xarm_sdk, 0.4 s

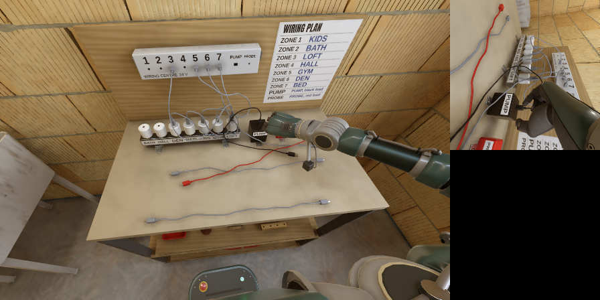R 557 -260 118, 73 -11 -68, 28 95 15, 17, tips 15 24 125, 15 70 126, 6 43 74, -10 40 66, -21 39 59. Base. Head -9 52. Camera 127 -17 583, 61 -9 -79, -15 -99 0
arm.set_servo_cartesian([557.0, -260.1, 118.0, 167.8, 46.0, 154.7])
arm.set_gripper_position(150)
arm.move_thumb(14.6, 24.4, 124.6)
arm.move_index(15.4, 69.6, 125.7)
arm.move_middle(6.1, 43.2, 73.8)
arm.move_ring(-9.9, 40.2, 65.9)
arm.move_little(-21.5, 38.9, 59.4)
base.move(0.0, 0.0, 0.0)
head.move(-8.7, 52.1)

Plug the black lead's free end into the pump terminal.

arm.set_servo_cartesian([533.1, -269.9, 108.0, 170.7, 38.5, 140.4])
arm.set_gripper_position(146)
arm.move_thumb(14.9, 25.0, 124.8)
arm.move_index(15.3, 68.5, 125.4)
arm.move_middle(5.7, 43.6, 73.6)
arm.move_ring(-10.0, 40.3, 65.5)
arm.move_little(-21.3, 38.7, 59.7)
base.move(0.0, -0.1, 0.0)
head.move(-8.8, 52.1)
